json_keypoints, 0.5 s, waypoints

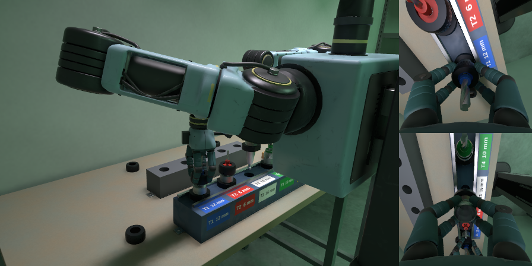R 332 -89 209, 0 0 -100, -100 0 0, 11, tips 19 -14 129, 19 14 129, -19 14 129, -19 -15 130. L 332 122 145, 0 0 -100, -90 43 0, 28, tips 19 21 130, 19 -23 130, -19 -21 130, -19 22 130. Base. Camera -195 601 490, 71 -64 -31, -66 -75 2
{"right": {"points": [332.4, -88.8, 329.3, 347.6, -88.8, 209.2, 316.2, -88.6, 209.4], "thumb": [19.5, -13.6, 128.6], "index": [18.6, 14.0, 129.4], "middle": [-18.6, 13.8, 129.4], "ring": [-18.6, -14.5, 129.5]}, "left": {"points": [332.3, 121.9, 265.0, 310.3, 132.2, 145.0, 353.6, 111.4, 144.9], "thumb": [19.1, 21.3, 130.1], "index": [18.6, -23.0, 130.4], "middle": [-18.6, -21.4, 130.4], "ring": [-18.6, 21.6, 130.4]}, "base": [0.0, 0.0, 0.000]}

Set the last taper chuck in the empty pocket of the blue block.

{"right": {"points": [332.1, -89.2, 331.0, 341.7, -89.1, 211.0, 321.7, -89.0, 211.1], "thumb": [17.5, 10.4, 115.6], "index": [20.6, -24.8, 99.5], "middle": [-16.6, -25.3, 99.3], "ring": [-16.6, 25.5, 98.5]}, "left": {"points": [332.5, 120.9, 263.4, 326.2, 136.2, 143.4, 338.0, 105.7, 143.4], "thumb": [16.6, -3.9, 119.1], "index": [24.6, 18.1, 105.4], "middle": [-12.6, 20.6, 103.5], "ring": [-12.6, -19.4, 104.4]}, "base": [0.0, -0.1, 0.000]}
